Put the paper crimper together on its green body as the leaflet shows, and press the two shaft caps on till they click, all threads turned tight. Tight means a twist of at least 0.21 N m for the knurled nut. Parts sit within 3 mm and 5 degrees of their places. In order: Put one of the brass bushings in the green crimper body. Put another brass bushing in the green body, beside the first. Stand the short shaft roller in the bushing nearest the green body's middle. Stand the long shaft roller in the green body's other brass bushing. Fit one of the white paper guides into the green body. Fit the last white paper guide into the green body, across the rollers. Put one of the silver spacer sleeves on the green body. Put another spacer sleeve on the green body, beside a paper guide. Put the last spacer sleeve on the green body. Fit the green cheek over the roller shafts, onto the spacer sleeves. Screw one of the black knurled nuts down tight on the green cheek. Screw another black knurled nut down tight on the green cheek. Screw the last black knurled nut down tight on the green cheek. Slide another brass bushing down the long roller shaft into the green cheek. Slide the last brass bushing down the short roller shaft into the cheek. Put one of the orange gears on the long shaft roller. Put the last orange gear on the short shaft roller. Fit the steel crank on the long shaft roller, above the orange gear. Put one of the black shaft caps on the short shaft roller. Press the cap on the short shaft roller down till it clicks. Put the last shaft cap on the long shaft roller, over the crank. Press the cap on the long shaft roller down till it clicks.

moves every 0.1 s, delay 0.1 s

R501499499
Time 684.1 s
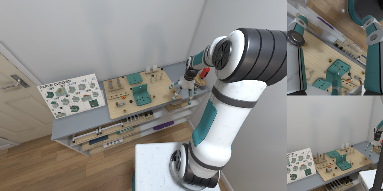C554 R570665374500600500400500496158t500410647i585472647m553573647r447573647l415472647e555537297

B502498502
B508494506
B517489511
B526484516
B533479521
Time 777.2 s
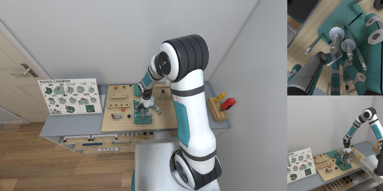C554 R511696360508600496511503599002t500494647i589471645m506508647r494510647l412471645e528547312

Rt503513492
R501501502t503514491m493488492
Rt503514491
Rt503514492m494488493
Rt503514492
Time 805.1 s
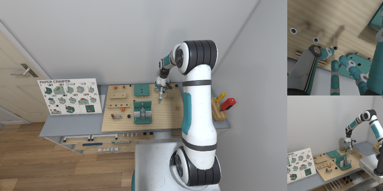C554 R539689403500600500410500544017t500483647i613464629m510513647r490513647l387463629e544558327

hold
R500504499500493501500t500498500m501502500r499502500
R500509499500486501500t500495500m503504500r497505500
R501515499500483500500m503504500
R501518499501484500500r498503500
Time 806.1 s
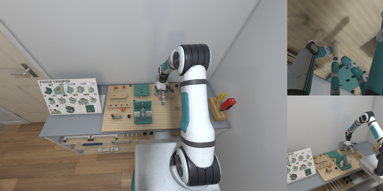C554 R539701403500600500402500520028t500478647i613464629m513518647r487518647l387463629e544564332

hold
Rt500502500m499498500r501498500
Rt500506500m497495500r503496500
Rt500509500m495493500r505493500
Rt500506500m496495500r503496500
Rt500506500m496495500r504495500
Rt500503498m498497498r502498498
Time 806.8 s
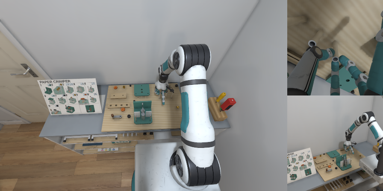C554 R539701403500600500402500520014t500486647i613464629m509512647r491513647l387463629e544564332

Rt500509495i496501504m495493495r505494496l502501502
Rt500514491i494502505m492490492r507490493l505502505
Rt500515491i494502505m492489492r508489493l507502506
Rt500514491i494502505l507502506
Ri494502505l506502505
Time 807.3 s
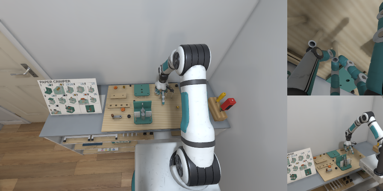C554 R539701403500600500402500520010t500488646i607465634m508511646r492511646l391465633e544564332

Ri494502505l506502505
Ri494502504
R500497500i494502504r507489492
R501489500
R500479498t500513492i495501503l501500501
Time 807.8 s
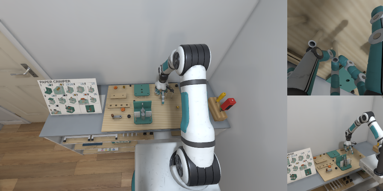C554 R539701403500600500402500520010t500488646i599468640m508511646r492511646l399467639e544564332

R495468493500497500500
R487461487500494500500
R477461479500489500500
R470465471500485500500
R465469468500483500500i499501501r507490493
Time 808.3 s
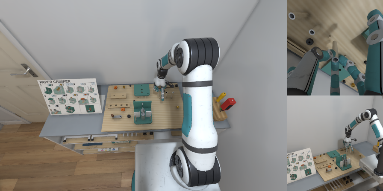C554 R533684398500600501401500511010t500488646i594469643m508511646r492511646l401468641e541553322

R463471467499483500500
R462474466499482500500
R462476465499482501500i501500499
R464480466499483501500
R467484469499484501500
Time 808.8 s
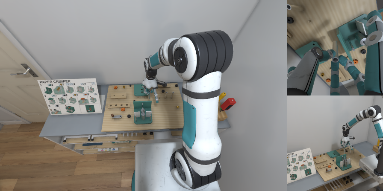C554 R511668379500600501403500475010t500488646i594470644m508511646r492511646l401468641e534540302

R477496479500489500500i498500501
R488506489500494500500
R497507495
hold
R501499499500500501500
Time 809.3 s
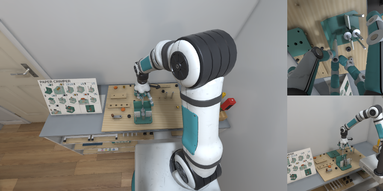C554 R502668371500600500408500461010t500488646i592470644m508511646r492511646l401468641e532539299

hold
hold
hold
R502499500499500500500
R502501499
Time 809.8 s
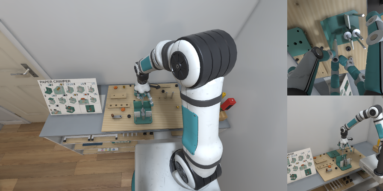C554 R502668371500600500408500461010t500488646i592470644m508511646r492511646l401468641e532539300

R502503499499500500500
R501504499
R501504499
R501504499
R501504499
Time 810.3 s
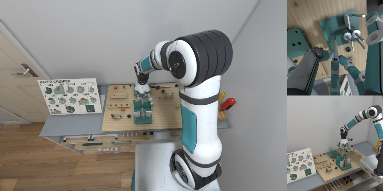C554 R502670371500600499408499461010t500488646i592470644m508511646r492511646l401468641e532540301

R501503499r508491493
R501502499
hold
hold
hold
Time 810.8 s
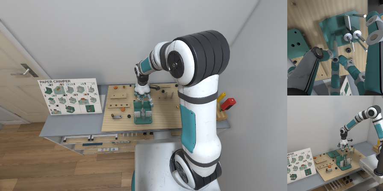C554 R502672371500600499408499461010t500488646i592470644m508511646r492511646l401468641e531541302

R501509499
R501520499
R501528499
R501531499
R501533499
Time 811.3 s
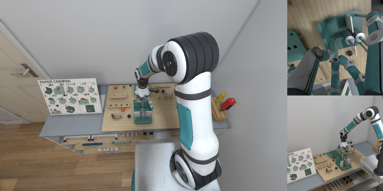C554 R502681371500600498408499461010t500488646i592470644m508510646r492511646l401468641e530544307

R501533499
R501529499
R501523499
R501513499
Rr506490494
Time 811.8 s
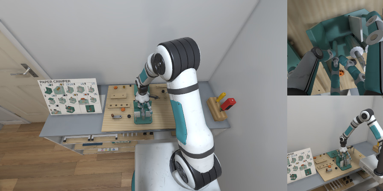C554 R502697371500600498408499461010t500488646i592470644m508510646r493511646l401468641e526552316

hold
hold
Rt500510494m494492494r505492495
Rt500503498m498497498r502497498l499500500
Rt500499500m501500500r500501500
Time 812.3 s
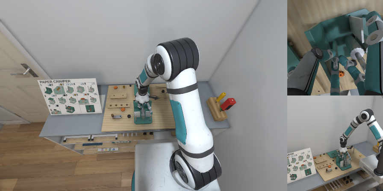C554 R502698371500600499408499461010t500488646i592470644m508511646r492511646l401468641e525552317

hold
Rm500501500r500501500
Rt500500499m500501500r499501500l501500501
Rt500497499m501503499r498502499
Rm502503499l501500501
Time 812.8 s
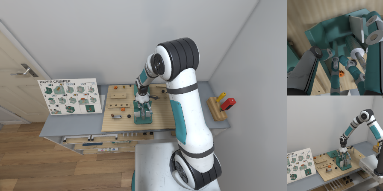C554 R502697371500600499408499461015t500486646i592470644m510512647r491513646l401468641e525552317

Ri501500499l499500499
Rt500498501i511497493m501501501r499501501l493498495
Ri513496492l494498496
Ri513496491l489496491
R501497499i509497493
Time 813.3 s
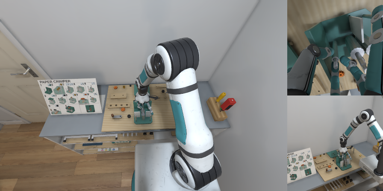C554 R502697371500600499408499461021t500482646i603467638m511515647r489515646l397467638e525552317

R501488499i504499497l493498494
R503477500i505498495
R512467506500501500500i504499497l497499497
R523464513500502500500i504499496l498499498
R537471523500504500500i503499497l498499498
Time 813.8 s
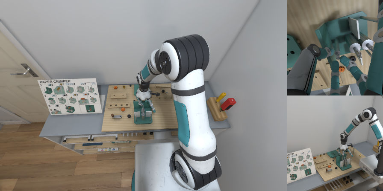C554 R505687373500600499407499462021t500482647i610464632m511515647r489515647l389464631e528548312

R548483530500505500500
R553491533500505500500i502499498
R553496533501505499500
R553499533501505499500
R552503532501505500500
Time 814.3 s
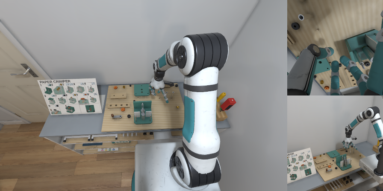C554 R533680391500600499404499471021t500482647i613463629m511515647r489515647l388463630e542549317

R550508531501505500500
R545513528501504499500
R530518518
R514520508501501499500
R504513501
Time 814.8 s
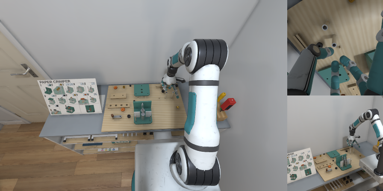C554 R552687403499600500403499477021t500482647i613463629m511515647r489515647l388463630e550557325

hold
hold
hold
R500510499500505500500t500498500m501501500r499501500
R500521499500509501500t500496500m502503500r498503500
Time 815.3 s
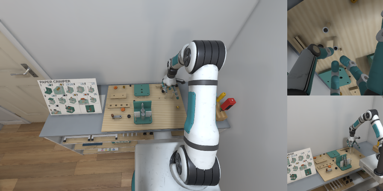C554 R552690404500600500402500478021t500482647i613463629m511515647r489515647l388463630e550558327

R501526499500507501500
R501523499
R501514498
hold
hold
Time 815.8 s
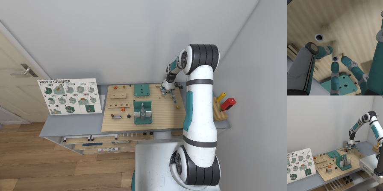C554 R552701403499600500401499486028t500478647i613463629m513517647r487517647l388463630e551565332

hold
Rt500502500m498498500r501499500
Rt500505500m496495500r503496500
Rt500508500m494493500r505493500
Rt500506500m496495499r503496500
Rt500505500m496495499r503495500
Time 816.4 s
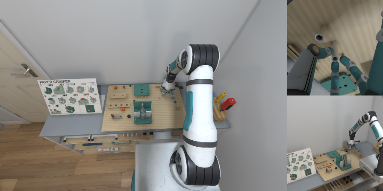C554 R552701403499600500401499486019t500483647i613463629m510514647r490515647l388463630e551564332

Rt500502499m499498499r501499499
Rt500506497i498501502m496495497r503495497l501501501
Rt500511493i495502505m494491494r506492494l506502505
Rt500514491i494502505m492488492r508490493
Ri494502505l506502505
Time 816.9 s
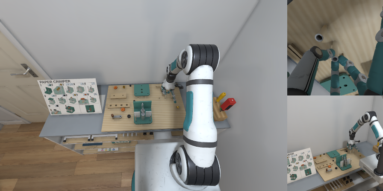C554 R552701403499600500401499486011t500487646i611464631m507511647r492511646l389464631e551564332

Rt500513492i494502505r507490493l506502505
Ri494502505l506502505
Ri494502504l506502504
R500497500i494502504l506502504
R500489500i494502504l506502504
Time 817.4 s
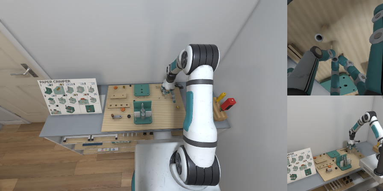C554 R552701403499600500401499486010t500487646i602467638m507510646r492511646l399467639e551564332

R500479498i493502504l507502504
R495468489
R489461479500501500500
R481463468500503500500i497501502l503501502
R475469459499504500500
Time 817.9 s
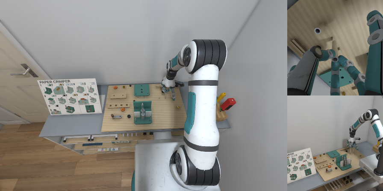C554 R550688399499600501401500487010t500487646i593470643m507510646r492511646l407470643e549555324

R472474455499504500500
R471477454500504500500
R471479452500504500500i501500499m492488492l500500499
R471479451499504501500
R471480452499504501500
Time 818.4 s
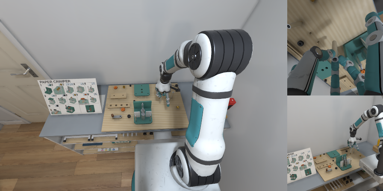C554 R533673373500600501400500495010t500487646i591470645m507510646r492511646l410470645e543537299

R471482452499504501500i498500500l501501501
R471485453499504501500
R474489457499503501500
R482498470499502500500
R491507483
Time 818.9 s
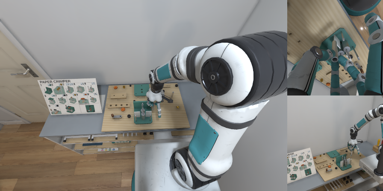C554 R519666352500600501400500501010t500487646i590471644m507510646r492511646l410471645e542531282

R497507494
hold
hold
R501499499
R501500499500500501500
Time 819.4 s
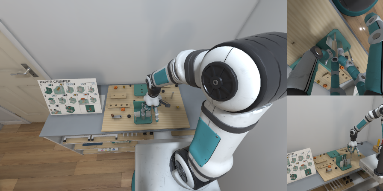C554 R516668348500600500400500502010t500487646i590470644m507510646r492511646l411471645e541531281

R501501500499500502500
R502501500498500502500
R502502500
R501504499
R501505499
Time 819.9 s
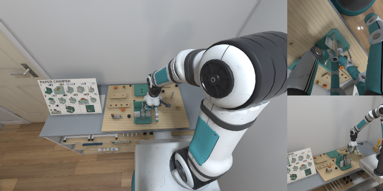C554 R516669348498600499400498502010t500487646i590470644m507510646r492511646l411471645e541532283

R501504499
R502504500
R501503499
R501502499
hold
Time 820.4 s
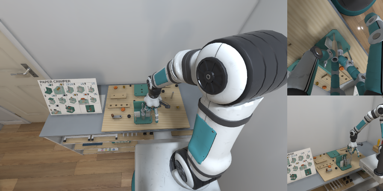C554 R516672348498600499400498502010t500487646i590470644m507510646r492511646l411471645e540532285

hold
Ri499501501m493487492r507490494
R501501499
R501509499
R501519499
R501527500
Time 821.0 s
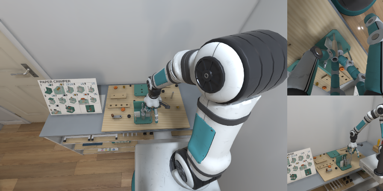C554 R516673348498600499400498502010t500487646i589471645m507510646r492511646l411471645e540533287

R501532500
R501534499
R501533499
R501529499
R501523499
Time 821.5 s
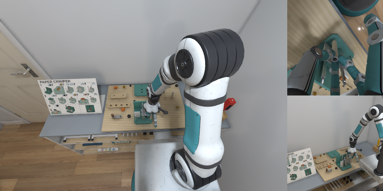C554 R516691348498600498400498502010t500487646i589471645m508510646r492511646l411471645e535539301

R502513499
hold
hold
R501499499t500513493m491488491
Rt500510495m493491493r505493495
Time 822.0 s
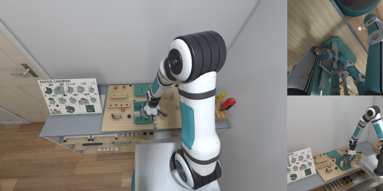C554 R517697348498600499400498502010t500487646i589471645m508510646r493511646l411471645e533543307

Rt500503498m498497498r502497498
R501499499t500500499m501500500r500501500
Rt500500499m501500500
Rt500500499m501500500r499501500
Rt500499500m501501500
Rt500497500m502502500r498502500
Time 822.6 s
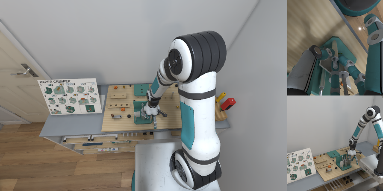C554 R516697348498600499400498502014t500485646i589471645m509511647r492512647l411471645e533543307

hold
Ri504499498m502502500l496499498
Ri513496493m501502500r499501500l487496492
Ri513496492r499501500l487495492
Ri513496492l487495491
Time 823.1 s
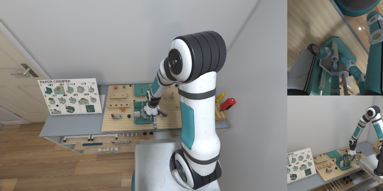C554 R516697348498600499400498502019t500482646i596469642m511514647r490514646l403469641e533543307

R501497499t500499501i512496491l488496491
R501487499i510496492l490497492
R502477501500501500500i507497494
R510468509500504500500l497499497
R520465520500508500500
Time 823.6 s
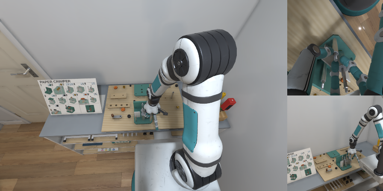C554 R517691348498600499400498503021t500481647i612463630m511514647r489515646l388464630e534540303

R530473533500512500500
R538484543500515499500
R542492547500517499500
R542495547500517499500
R542497546500517499500
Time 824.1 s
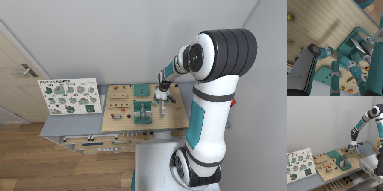C554 R535680369498600499404498529021t500481647i612463629m511514647r489515646l388464629e543539303

R542499546500518499500
R542501547501518499500
R542504547501517498500
R540509544501516499500
R536513539501514499500
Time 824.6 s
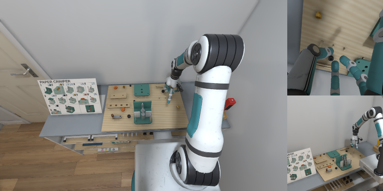C554 R557681394499600499418500558021t500481647i612463629m511514647r489515646l387464629e551549318

R524518526501510499500
R512519512501505499500
R503512503
hold
hold
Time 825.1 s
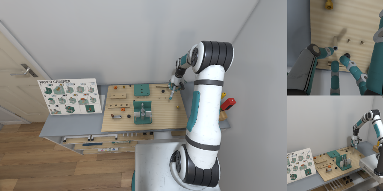C554 R566689404500600500426500568021t500481647i612463629m511515647r489515646l387464629e557560328

R500499499
R500501499500501500500t500499500m501502500r499501500
R500505499500506500500t500497500m502503500r498503500
R501510498500511500500
R501516498500511500500
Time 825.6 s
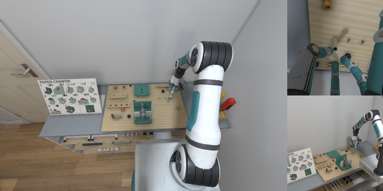C554 R566691404500600500430500572025t500479647i612463629m512516647r488516646l387464629e557560328

R501520498500509500500
R500519499501506500500
R500515499
R500508499
hold
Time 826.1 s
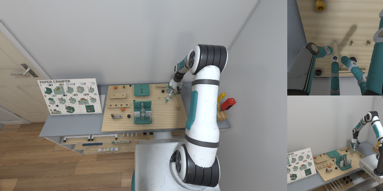C554 R566701404500600500439500580027t500478647i612463629m513517647r487518647l387464629e557565332

hold
Rt500502500m498498500r501499500
Rt500506500m496495500r503496500
Rt500509500m494493500r505493500
Rt500506500m496495500r503496500
Rt500506500m496495500r503495500
Rt500502499m499498499r501499499
